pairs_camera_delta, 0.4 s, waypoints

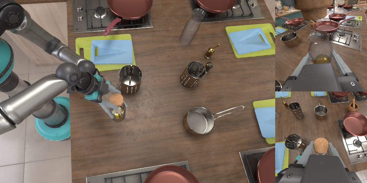R -80 31 725, 52 35 78, -10 93 -36, 50. L -87 85 856, 55 80 24, -74 60 -28, 68. Camera 1014, 7 -35 -93

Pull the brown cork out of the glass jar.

R: position x=+0 y=-4 z=-12 grip=-10 | L: position x=+0 y=-1 z=-1 rotation rx=-0.1 ry=+0.1 rz=-0.1 grip=-10
